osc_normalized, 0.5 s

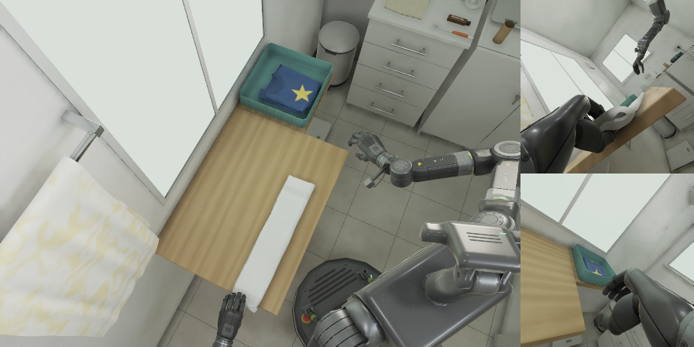R 473 -225 151, 47 1 -88, 88 1 47, 32, tips 15 23 124, 21 70 125, 4 70 125, -13 70 122, -27 73 109. L 249 394 15, 62 -57 -54, -30 47 -83, 7, tips 16 -38 124, 21 -58 125, 4 -60 125, -13 -56 122, -28 -58 109. Base. Camera 87 341 1405, 36 -16 -92, -51 -86 -4

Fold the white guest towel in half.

[0.002, 0.001, -0.003, -0.004, -0.002, 0.000, 0.33, 0.000, 0.000, 0.000, 0.000, 0.000, 0.000, 0.000, 0.000, 0.000, 0.000, 0.000, 0.000, 0.000, 0.000, 0.000, 0.087, -0.129, 0.208, 0.145, 0.085, 0.005, 1.00, -0.003, -0.009, -0.001, 0.001, 0.006, 0.004, 0.000, 0.007, 0.001, 0.000, 0.007, 0.001, 0.006, 0.006, 0.000, 0.000, 0.001, -0.001]
